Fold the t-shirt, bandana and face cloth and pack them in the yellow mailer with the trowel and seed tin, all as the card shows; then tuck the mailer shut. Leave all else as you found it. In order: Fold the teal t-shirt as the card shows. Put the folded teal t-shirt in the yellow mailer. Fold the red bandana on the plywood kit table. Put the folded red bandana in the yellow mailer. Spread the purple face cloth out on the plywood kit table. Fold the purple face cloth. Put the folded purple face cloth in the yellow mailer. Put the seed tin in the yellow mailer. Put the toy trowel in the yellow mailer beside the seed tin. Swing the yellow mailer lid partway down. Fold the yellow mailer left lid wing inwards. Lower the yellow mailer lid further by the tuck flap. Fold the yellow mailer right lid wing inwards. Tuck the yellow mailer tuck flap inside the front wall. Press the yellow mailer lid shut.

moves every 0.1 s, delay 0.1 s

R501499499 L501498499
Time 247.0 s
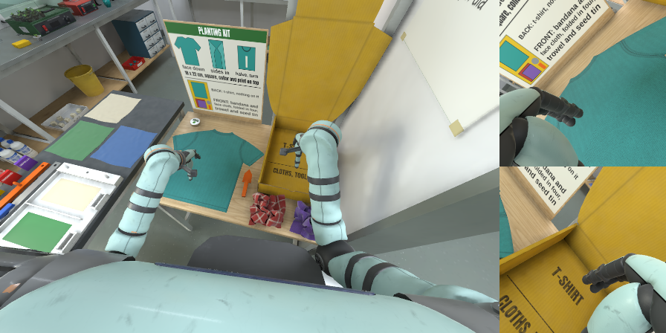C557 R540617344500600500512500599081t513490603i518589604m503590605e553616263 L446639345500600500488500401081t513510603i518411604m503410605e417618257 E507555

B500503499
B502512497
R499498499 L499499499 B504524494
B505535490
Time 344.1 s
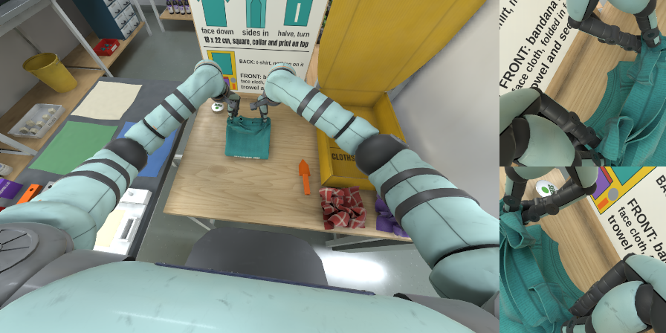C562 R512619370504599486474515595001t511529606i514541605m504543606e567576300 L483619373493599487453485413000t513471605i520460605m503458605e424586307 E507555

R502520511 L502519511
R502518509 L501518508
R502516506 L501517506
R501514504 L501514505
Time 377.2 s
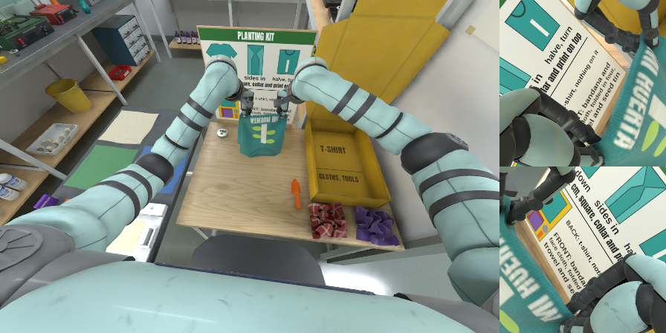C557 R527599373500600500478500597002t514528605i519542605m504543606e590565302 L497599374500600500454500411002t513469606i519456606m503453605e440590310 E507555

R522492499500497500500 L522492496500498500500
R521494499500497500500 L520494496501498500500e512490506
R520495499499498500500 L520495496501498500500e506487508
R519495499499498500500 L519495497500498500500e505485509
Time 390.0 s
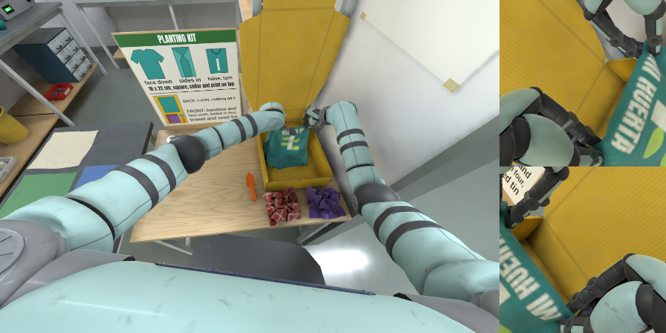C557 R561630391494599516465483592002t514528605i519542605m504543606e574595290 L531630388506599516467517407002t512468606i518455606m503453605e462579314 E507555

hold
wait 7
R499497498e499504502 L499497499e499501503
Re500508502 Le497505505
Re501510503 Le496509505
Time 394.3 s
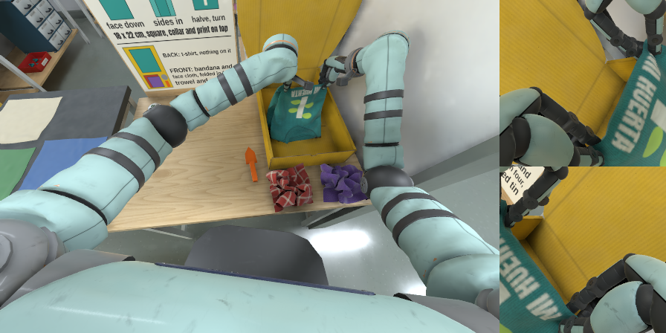C563 R559595378494598516465483592002t514528605i519542605m504543606e576591287 L529595375506599516467517407002t512469606i518455606m503453605e452571314 E507555

R500502508502500500500 L500502507502500499500
R501503510503500501500 L500503509502500499500
R501504511503501501500 L501504511503500499500
R501504512503501501500 L501505513503500499500
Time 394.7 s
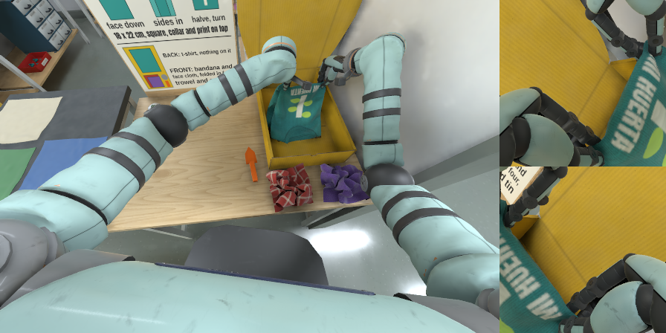C563 R560596382493598519465480592002t514528605i519542605m504543606e576590288 L529596379507598519467520408002t512469606i518455606m503453605e453571314 E507555

R500505513503500501500 L500505513503500499500
R500506514504500501500 L499506514504500499500
R499507514504500501500 L498507514504500498500
R498508513504500501500 L497508513504500498500
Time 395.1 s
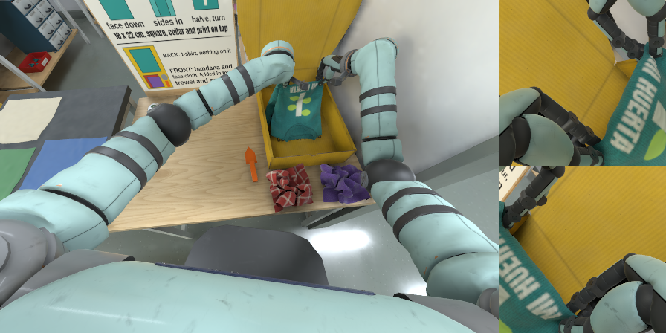C563 R560599388492597523466475591002t514529605i519542605m504543606e575588289 L530599386508597523467525409002t512469606i518455606m503453605e455570314 E507555

R498508512505500502500 L497508512505500498500
R498507512505500502500 L497508512505500498500
R498507511505500501500 L498508511505500498500
R498507509505500501500 L498507509505500499500
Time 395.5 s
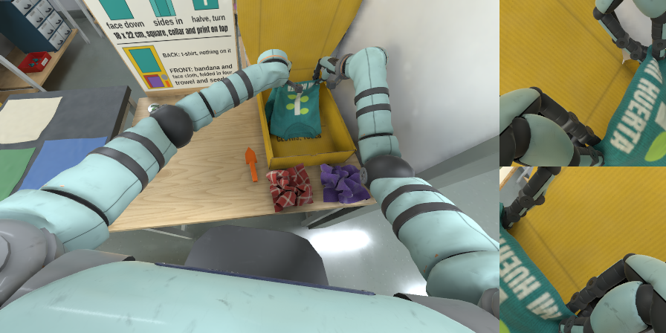C563 R560603394489595529467470589002t514529605i519542605m504543606e574586291 L529603391511595529468531410002t512468606i518455606m503453605e456571313 E507555

R498507507504500502500e496500504 L498507508504500499500
R499506506503501501500 L498506507503500499500
R499504505503501501500 L498504505503500499500
R498502504 L498502503
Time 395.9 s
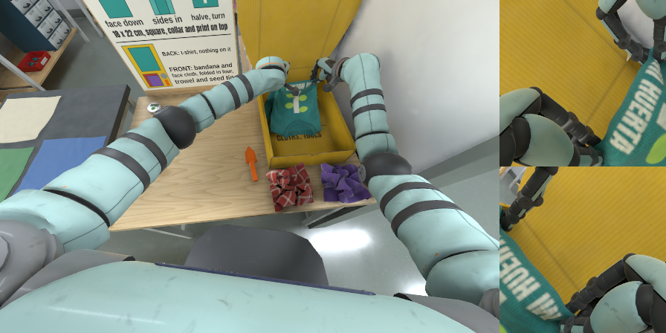C563 R559607399488593535468463587002t514529605i519542605m504543606e572585292 L529607396513593535469537413002t512468606i518455606m503453605e458571313 E507555

R498501500501500500500 L499501500501499499500
hold
R500498498
hold
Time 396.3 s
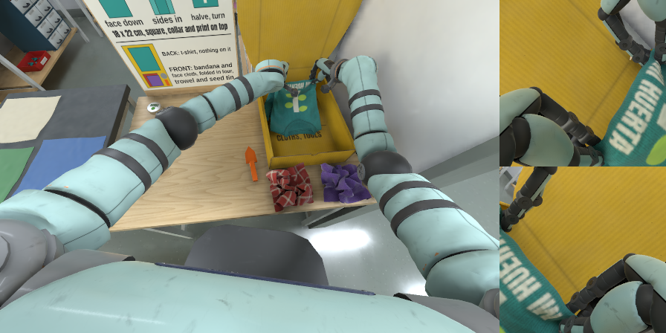C563 R559608400487592537468461587002t514529605i519542605m504543606e572585292 L529608398513592537470539413002t512468606i518455606m503453605e459572312 E507555

hold
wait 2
R499497498 L499497499
Re501503503 Le499501504
R499497499e502509504 L499497498e496506506
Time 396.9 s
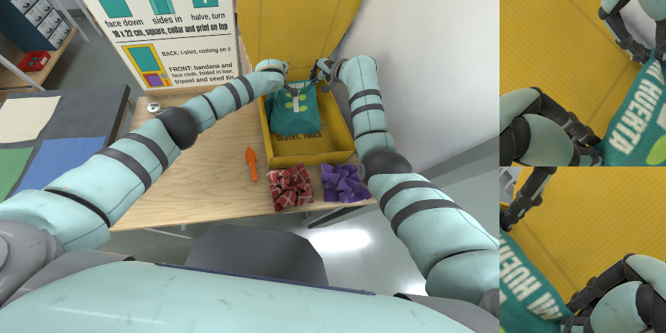C563 R559608400487592537468461587002t514529605i519543605m504543606e572585292 L529608398513592537470539413002t512468606i518455606m503453605e459571312 E507555

R499497499e502514505 Le495511507
R499496499501499500500e502516505 Le494513508
Re503519506 L499497499e494516509
Re503520508 Le494517510
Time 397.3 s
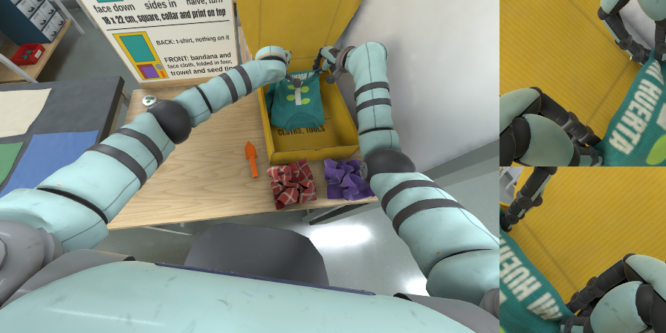C565 R558602397487592537468461586002t514529605i519543605m504543606e573585290 L528602395513592537470539413002t512468606i518455606m503453605e456570313 E507555

Re503520509 L499496498e495518511
Re503520510 Le496518511
Re503520511 Le497519511
Re502520511 Le498519511
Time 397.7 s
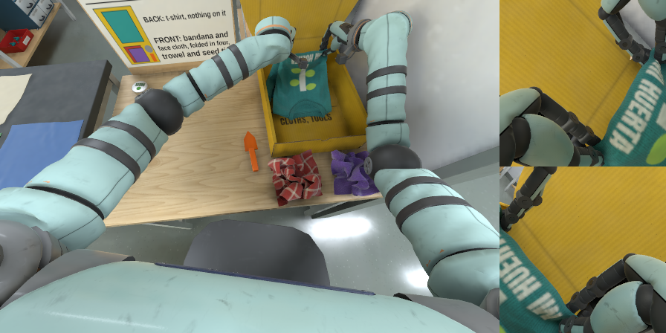C568 R558590391487592537468461586002t514529605i519543605m504543606e574584287 L527590388513592537470539413002t512468606i518455606m503453605e452567311 E507555

Re502518512 Le499517511
R499498499e502516511 L499497499e500515510
Re502513510 L499498499e500513509
R499499498e501510508 Le501511507
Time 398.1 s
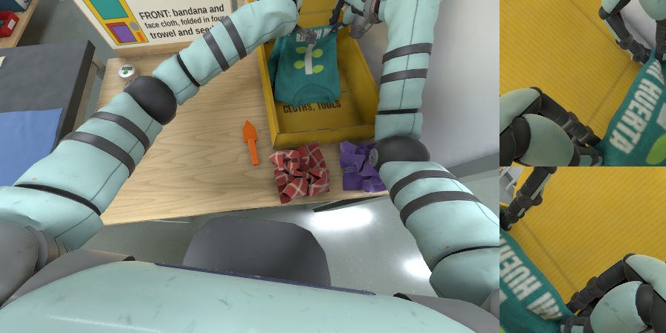C570 R557580386487592537468461586002t514529605i519543605m504543606e574583286 L526580383513592537470539413002t512468606i518455606m503453605e450565310 E507555

Re500507507 L499499499e502509505
L499500499e501505503
hold
L500500500
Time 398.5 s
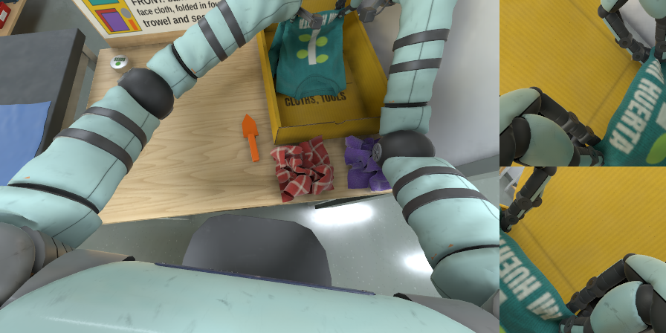C572 R556574383487592537467460586002t514529605i519543605m504543606e575582286 L526574380513592537470540413002t512468606i518455606m503453605e449564310 E507555

hold
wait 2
R500502500499500500500 L500501499
R500503500 L500502499
R500503500e499492496 Le502493495
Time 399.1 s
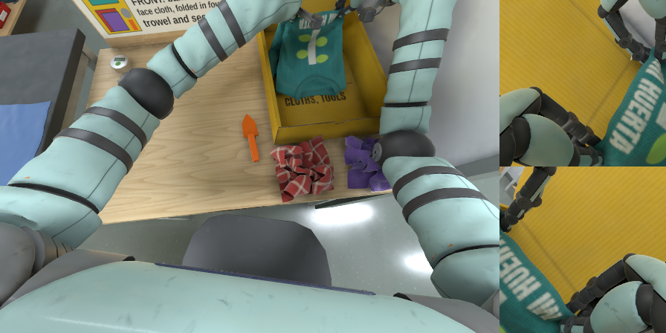C572 R556574383487592537467461586002t514529605i519543605m504543606e574582286 L526574380513592537470539413002t512468606i518455606m503453605e449564310 E507555

Re498486492 Le502486492
R500499498e497482491 Le503483490
R499499497e497483492 L499499497e503485491
R499499498e497485494 L499498498e504486493
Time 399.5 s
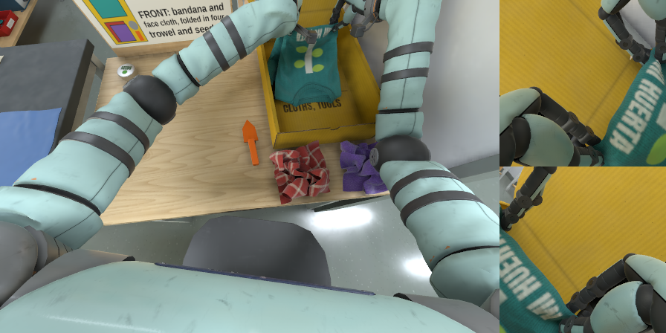C570 R557581386487592537468461586002t514529605i519543605m504543606e574583286 L527581383513592537470539413002t512468606i518455606m503453605e450566310 E507555

R499499499e498489496 L499499499e503491495
R500500499 L499500500
hold
hold
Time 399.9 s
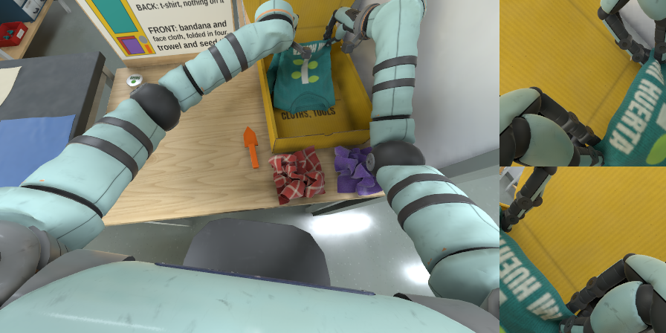C569 R557586389487592537468461586002t514529605i519543605m504543606e574584287 L527586386513592537470539413002t512468606i518455606m503453605e451567311 E507555

R499497499
hold
hold
hold
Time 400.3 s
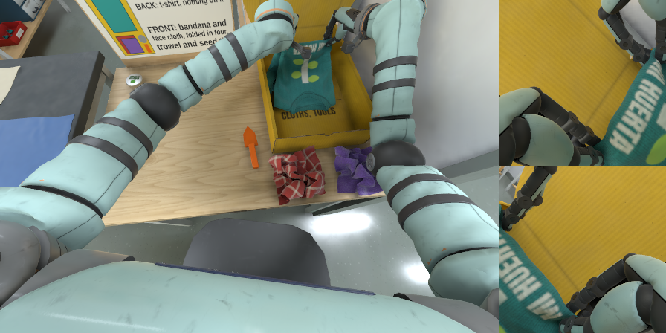C569 R557586389487592536468461586002t514529605i519543605m504543606e574584287 L527586386513592537470539413002t512468606i518455606m503453605e451567311 E507555

hold
hold
R499499501501500500500 L499499501
R499501504 L499501504501500500500
R499503506501500501500 L499503506502500500500
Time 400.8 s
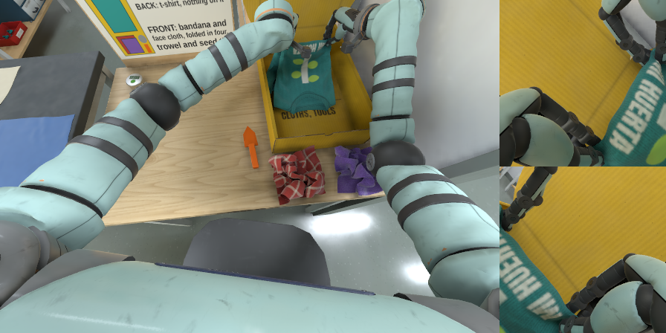C569 R557587390487592537468461586002t514529605i519543605m504543606e574584287 L527586387513592537470539413002t512468606i518455606m503453605e451567311 E507555

R499504507502500501500 L499505507
R499505508503500501500 L498506509502500499500
R499506509503500501500 L498507509503501499500
R499508510503500501500 L498509509503501499500
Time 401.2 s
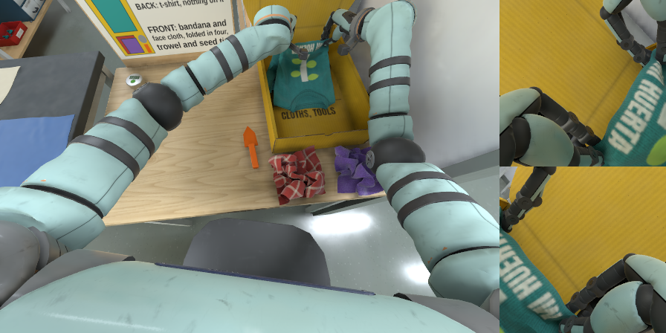C569 R557590394485591540468458585002t514529605i519543605m504543606e573583288 L527590391514591540470542414002t512468606i518455606m503453605e452567311 E507555

R498510509503500501500 L498510509503500499500
R498510508502500501500 L498511508
R499510507502500501500 L498511507502500500500
R499511506502501501500 L498511506502500499500
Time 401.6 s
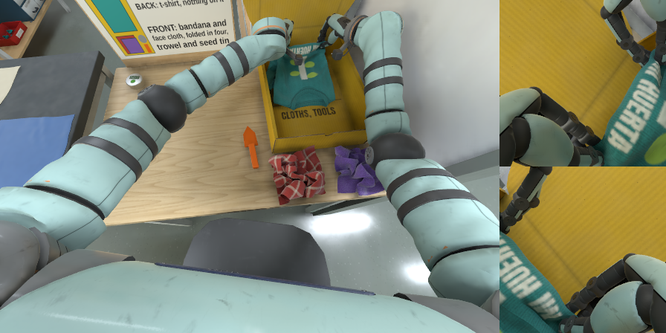C569 R557594398484589542469455583002t514529605i519543605m504543606e572581290 L526594395515589542470545416002t512468606i518455606m503453605e454567310 E507555

R498512505502501500500 L498511505502500499500
R498511504502500500500 L499510504
R499509503 L499509503502500500500
R500507501501500500500 L499508502
